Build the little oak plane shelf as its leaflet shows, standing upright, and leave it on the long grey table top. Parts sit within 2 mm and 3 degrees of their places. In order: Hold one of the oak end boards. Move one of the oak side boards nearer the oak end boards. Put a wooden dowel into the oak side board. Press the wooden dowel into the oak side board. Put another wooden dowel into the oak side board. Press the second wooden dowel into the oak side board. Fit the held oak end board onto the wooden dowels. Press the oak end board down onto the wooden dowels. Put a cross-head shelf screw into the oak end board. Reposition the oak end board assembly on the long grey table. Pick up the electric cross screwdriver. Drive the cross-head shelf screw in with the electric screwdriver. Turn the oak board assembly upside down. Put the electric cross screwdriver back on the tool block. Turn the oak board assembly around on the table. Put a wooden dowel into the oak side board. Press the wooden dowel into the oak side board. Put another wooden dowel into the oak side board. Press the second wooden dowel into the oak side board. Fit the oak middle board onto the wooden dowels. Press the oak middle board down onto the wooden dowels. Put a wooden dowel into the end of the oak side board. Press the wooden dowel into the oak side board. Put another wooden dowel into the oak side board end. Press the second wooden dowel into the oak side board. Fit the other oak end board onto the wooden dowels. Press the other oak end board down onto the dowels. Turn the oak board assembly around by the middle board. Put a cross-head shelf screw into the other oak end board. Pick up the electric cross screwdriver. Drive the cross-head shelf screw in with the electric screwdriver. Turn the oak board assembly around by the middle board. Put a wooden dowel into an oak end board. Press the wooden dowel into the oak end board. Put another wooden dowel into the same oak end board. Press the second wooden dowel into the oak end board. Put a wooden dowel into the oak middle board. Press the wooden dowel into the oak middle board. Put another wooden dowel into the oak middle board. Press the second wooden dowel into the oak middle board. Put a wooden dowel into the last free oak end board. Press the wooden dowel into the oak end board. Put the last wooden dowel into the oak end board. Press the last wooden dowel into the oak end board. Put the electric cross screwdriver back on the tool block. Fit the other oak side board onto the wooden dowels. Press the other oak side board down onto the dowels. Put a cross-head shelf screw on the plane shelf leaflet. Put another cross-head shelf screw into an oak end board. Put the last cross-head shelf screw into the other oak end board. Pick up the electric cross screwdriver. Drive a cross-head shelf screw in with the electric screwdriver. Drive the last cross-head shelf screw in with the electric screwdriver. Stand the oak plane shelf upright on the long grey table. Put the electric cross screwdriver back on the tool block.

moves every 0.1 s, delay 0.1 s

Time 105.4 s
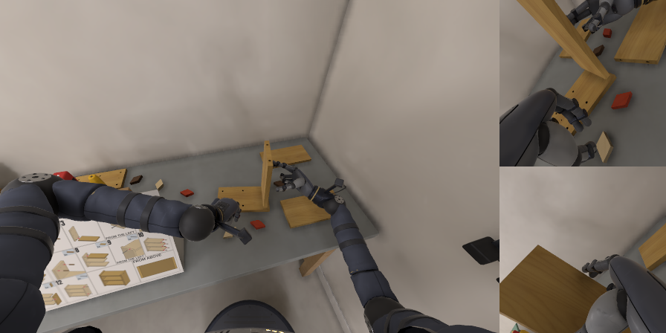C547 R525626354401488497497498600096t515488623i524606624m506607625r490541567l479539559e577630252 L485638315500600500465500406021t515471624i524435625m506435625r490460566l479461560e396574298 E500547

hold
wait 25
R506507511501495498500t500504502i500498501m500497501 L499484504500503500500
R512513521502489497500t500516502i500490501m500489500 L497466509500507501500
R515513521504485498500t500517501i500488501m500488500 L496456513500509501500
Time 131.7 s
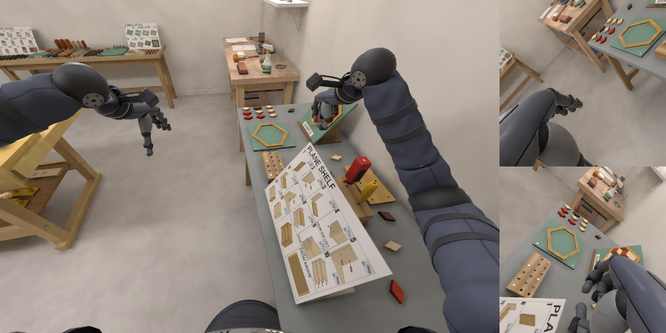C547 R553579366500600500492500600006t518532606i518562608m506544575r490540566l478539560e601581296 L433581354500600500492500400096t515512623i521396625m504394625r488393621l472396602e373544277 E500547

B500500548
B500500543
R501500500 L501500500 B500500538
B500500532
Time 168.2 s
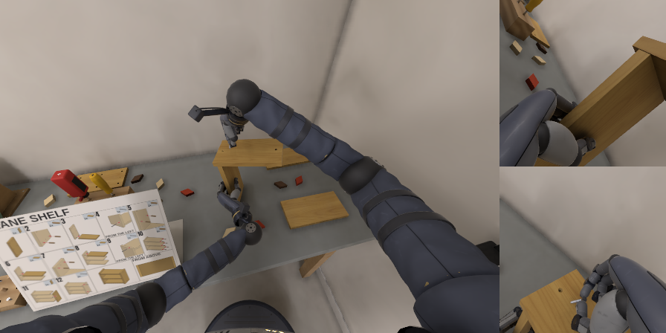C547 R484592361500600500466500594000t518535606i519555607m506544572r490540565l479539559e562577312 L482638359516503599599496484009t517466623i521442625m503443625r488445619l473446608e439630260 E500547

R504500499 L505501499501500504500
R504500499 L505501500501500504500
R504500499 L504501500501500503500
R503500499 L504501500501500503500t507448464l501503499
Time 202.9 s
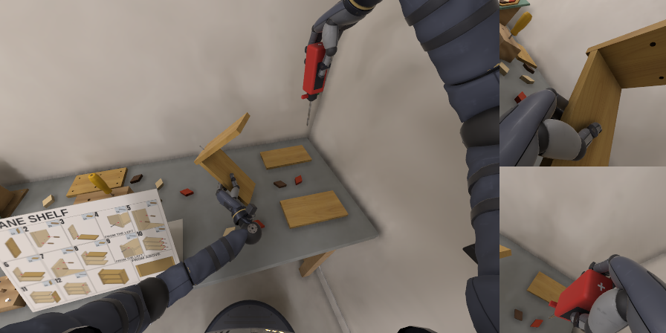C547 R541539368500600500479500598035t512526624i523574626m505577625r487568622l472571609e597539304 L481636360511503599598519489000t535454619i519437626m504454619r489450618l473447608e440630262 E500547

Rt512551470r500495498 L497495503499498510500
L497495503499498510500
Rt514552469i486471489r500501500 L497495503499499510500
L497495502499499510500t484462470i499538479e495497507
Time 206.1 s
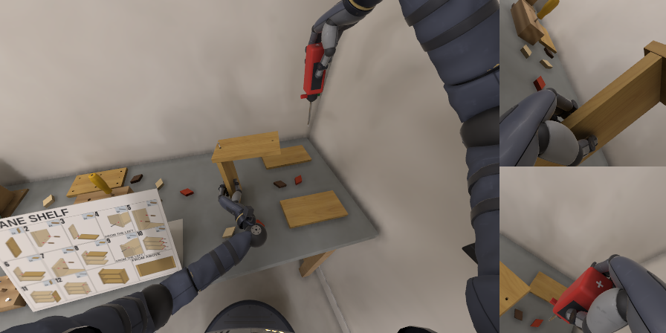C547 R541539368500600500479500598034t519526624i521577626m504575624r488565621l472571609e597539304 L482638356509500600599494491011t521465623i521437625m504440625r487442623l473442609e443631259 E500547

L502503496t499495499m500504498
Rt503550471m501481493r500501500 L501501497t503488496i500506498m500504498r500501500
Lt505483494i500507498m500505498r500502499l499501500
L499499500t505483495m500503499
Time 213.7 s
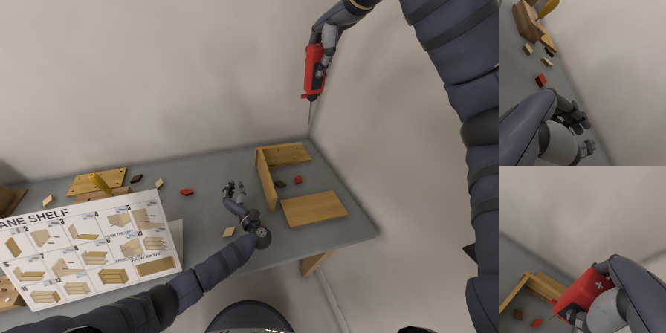C547 R541539368500600500479500598034t519525624i519575625m504574624r487567621l472571609e597539304 L486640355508500600600496492013t515467625i521439626m504439625r487438622l473437609e446631259 E500547

Rt504552470r500497499
Rr500505501
Ri492462484
Rt510552470r500503501
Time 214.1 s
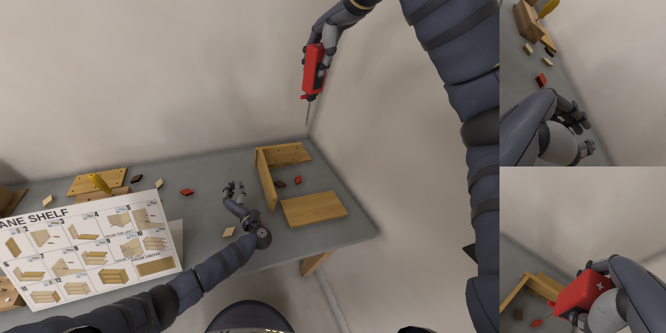C547 R541539368500600500479500598034t513526624i529573625m508577625r488566621l472571609e597539304 L486640355508500600600496492013t515467625i521439626m504439625r487438622l473437609e447631259 E500547

Rt513552470i492463484r500493498
L499500500
Ri497462485r500498500
Ri499463485r500507502
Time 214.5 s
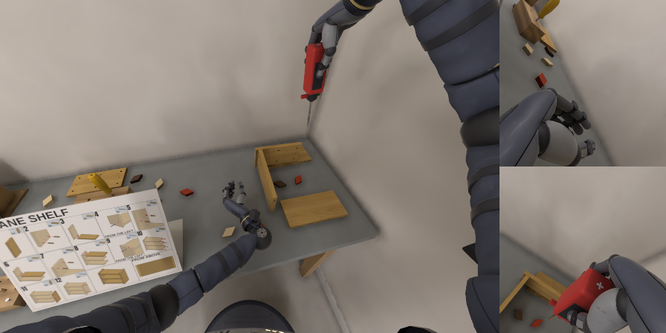C547 R541539368500600500479500598035t518525624i521575625m505575624r488562619l472571609e597539304 L486640355508500600600496492013t515467625i521439626m504439625r487438622l473437609e446631259 E500547

hold
Rt502551470i504464487r500507502
R498493500 L500494500t500508500i500493500m500492500r500492500l500492500
R494483502500497500500t499550471 L500486500t500514500i500486500m500486500r500487500l500487500
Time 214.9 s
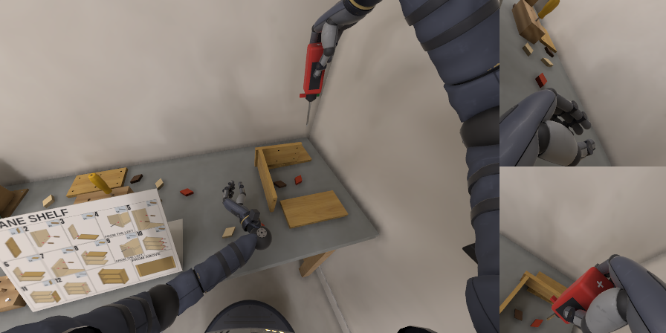C547 R541539368500600500479500598033t523527624i515576625m504574624r488562620l472571609e597539304 L486640355508500600600496492014t515467625i521439626m504439625r487438622l473436609e446631259 E500547

R490475503500495500500 L499480499r500488500l500488500
R489473503501495500500t498550471r500505501 L499478499r500493500l500493500e495499503
R489473503501496500500 L500478499
R491475503500496500500 L500478500
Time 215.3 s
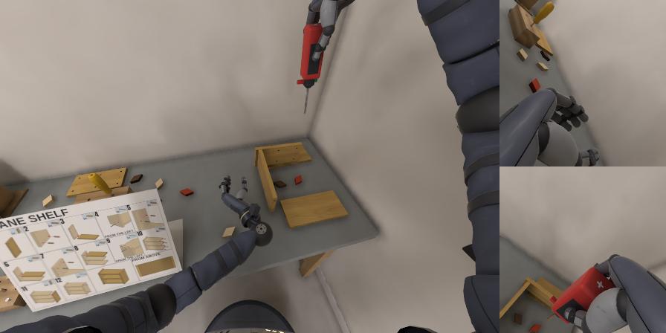C547 R537529370500600500473500596034t521527624i516576625m504574624r488564620l472571609e591533306 L486631355508500600600496492040t515481625i521425626m504425625r487425622l473423609e445631259 E500547

R494481502500497500500t499550471i504462486r500503501 L500479500500500500500
R497491500 L500479500
R499497499t500550471r501500500 L500484499
Rt505550471r501500500
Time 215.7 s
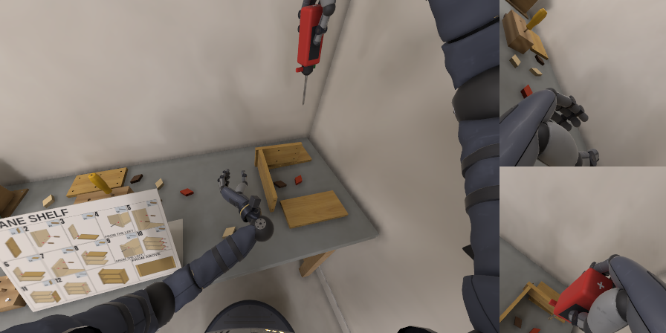C547 R535523370500600500470500595035t513526624i522576626m507577625r488567621l472571609e586527307 L486622355509500600600496491041t515481625i521425626m504425626r487424622l473423609e445631260 E500547

hold
Rt513550472m498477493r500499500 L500500500
Rt515550472r499497499
hold
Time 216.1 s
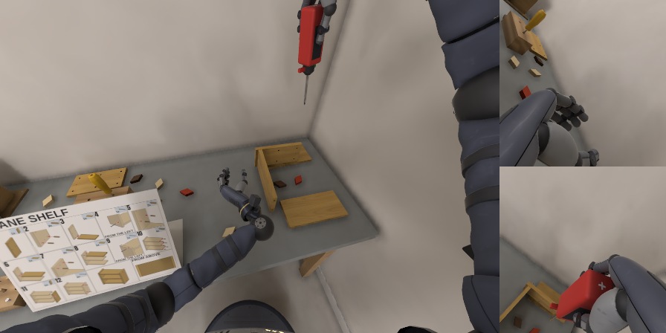C547 R535523370500600500470500595034t508527623i523575626m507578625r488566621l472571609e586528306 L486621355509500600600496491041t515481625i521425626m504425626r487424622l473423609e445630260 E500547

Rt514550471r500501500
Rm498478493r500505501 L501498500500501500500
L503496503501502501500
Rt512551470r500497499 L505493506503504503500
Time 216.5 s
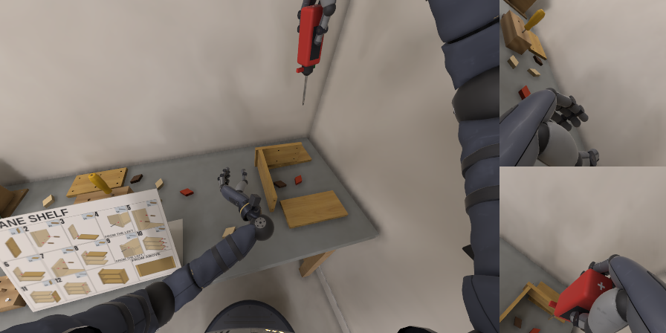C547 R535523370500600500470500595035t513526624i523575626m507577625r488568621l472571609e586528306 L486621355510500600599496490041t515481625i521425626m504425626r487424622l473423609e445630260 E500547

Rr501493498 L509489509504506504500e499498505
L512485512504507505500e501498505
Rr500501501 L516481514506509507500e501497507
Rr499507502 L519478515507511509500e500497508
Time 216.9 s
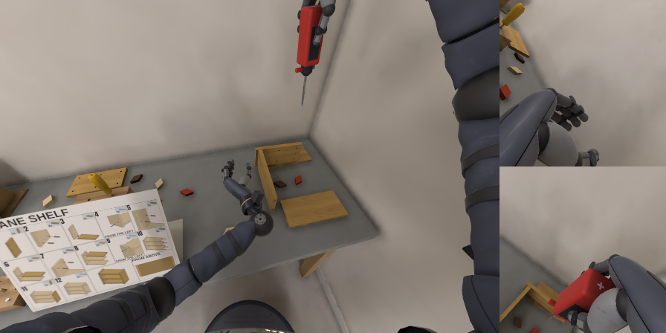C547 R535523370500600500470500595035t516526624i523575626m506576625r488562619l472571609e586528306 L491615360519495598598504481041t515481625i521425626m504425626r487424622l473422609e445630263 E500547

L523476515507513511500e500497509
Rr500502501 L526473515508514513500e500496510
Rr500493498 L529472515509515515500e501495511
L533472513510516517500e501494512
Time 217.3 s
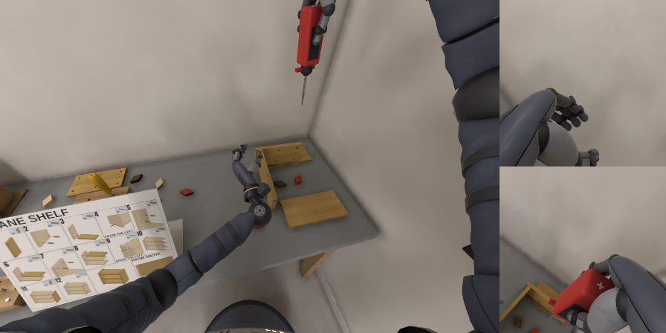C547 R535523370500600500470500595035t517525624i523575626m506576625r488568622l472571609e586528306 L503604367539489591590524464041t515481625i521425626m504425626r487424622l473422609e445628267 E500547

Rr500501500 L536474511510517519500e500494513
Rt508552469r500506502 L537476508510517521500e500493514
L538479506511517524500e500492514
Rr500501500 L539484504511517526500e500491515
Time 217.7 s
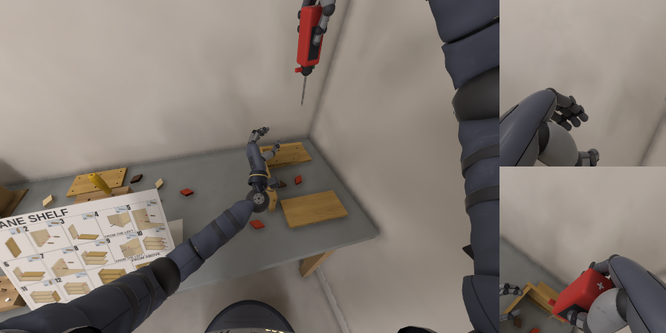C547 R535523370500600500470500595035t517525624i523575626m506576625r488567621l472571609e586528306 L520593371564492577567555450041t515481625i521425626m504425626r487424622l473422609e446625273 E500547

Rr500497499 L538489501510517527500e500491515
L536495500510516529500e500491515
L533501499509515530500e501490516
Rr500501500 L528508499509514531500e501489516
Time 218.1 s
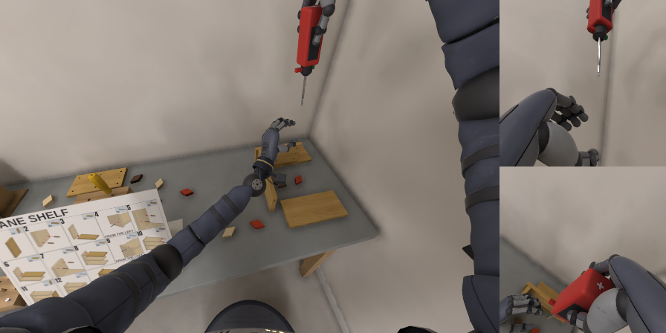C547 R535523370500600500470500595035t517525624i523575626m506576625r488565621l472571609e586528306 L538590372580513559524583449041t515481625i521425626m504425626r487424622l473422609e446621279 E500547

Rr500503501 L523513499508514532500
L517518500507513533500
Rr500498500 L510521501506512533500e500488515
L502524502505511532500e502489513
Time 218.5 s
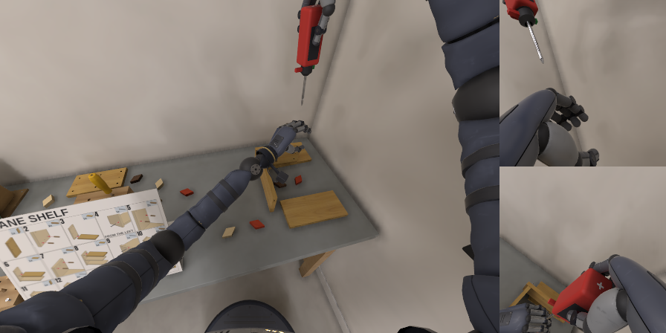C547 R535523370500600500470500595035t517525624i523575626m506576625r488568622l472571609e586528306 L547598371576546546472587460041t515481625i521425626m504425626r487424622l473422609e447616286 E500547

Rr500499500 L496525503504510531500e502488512
Rr500503500 L490523504503508530500e501487513
L485523503502507529500e501488512
L480521504501507528500e501489511
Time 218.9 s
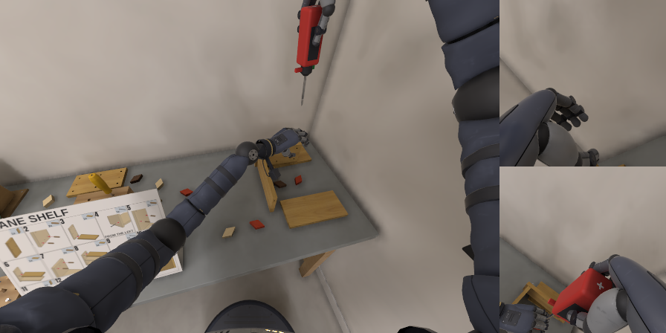C547 R535523370500600500470500595035t517525624i523575626m506576625r488567621l472571609e586528306 L543610372553575540430565471041t515481625i521425626m504425626r487424622l473422609e448611292 E500547

Rt508552469r500494499 L477518504499506526500e502488511
Rr501493498 L476516503498505524500e502489510
Rr500497499 L475512503498504522500e501490509
Rm499481493r500506501 L476509502498503520500e501490508
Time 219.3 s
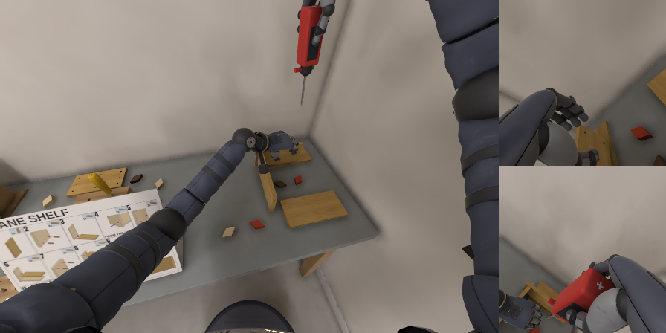C547 R535523370500600500470500595035t519525624i523575626m506575625r488562620l472571609e586528306 L532619374525590535409534477041t515481625i521425626m504425626r487424622l473422609e448606296 E500547

L477507501498502517500e501491506
Rr500502501 L479505501498502515500e501493505
Rr500493498 L481503500498502512500e501494505
L485501500498501509500e501495504
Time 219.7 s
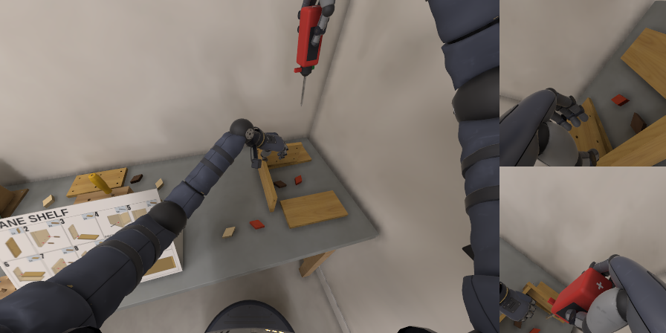C547 R535523370500600500470500595035t520525624i522575626m506575625r488568621l472571609e586528307 L521622375503595532402509480041t515481625i521425626m504425626r487424622l473422609e449602299 E500547

Rt505552469r500500501 L489501500498501507500e501496503
Rr500507502 L493501499499501505500
hold
hold
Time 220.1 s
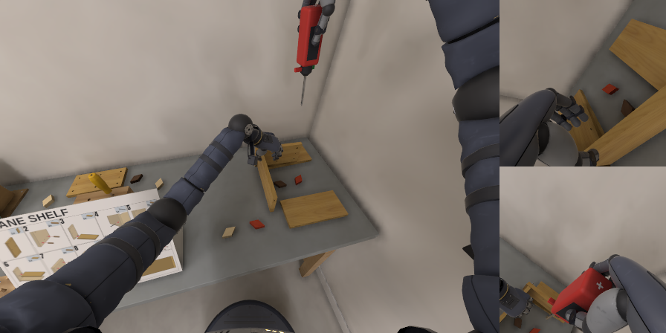C547 R535523370500600500470500595035t519525624i522575626m506575625r488567621l472571609e586528306 L517623375494595530402500482041t515481625i521425626m504425626r487424622l473422609e449601300 E500547

Rr500495498
Rr500492498
hold
Rt504552469r500503501 L499507501
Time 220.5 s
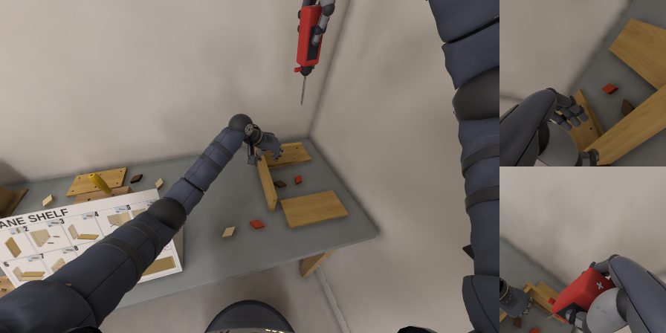C547 R535523370500600500470500595035t519525624i522575626m506575625r488563620l472571609e586528306 L517623375494595530402500482041t515481625i521425626m504425626r487424622l473422609e449601300 E500547

Rr500507502 L497521505500499500500
L497530507e496501500
Rr500501500 L498529508e496499501
Rr500495499 L497526509500500500500e500499500
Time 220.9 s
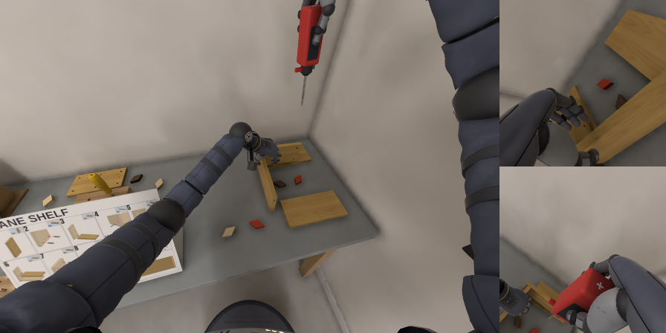C547 R535523370500600500470500595035t518525624i522575626m506575625r488568621l472571609e586528306 L516632377494595530402500481041t515481625i521425626m504425626r487424622l473422609e448602300 E500547

L497526508
Rt505552470r500498500 L498526507
Rr500505501 L499525506e502498502
L499518505e500496503
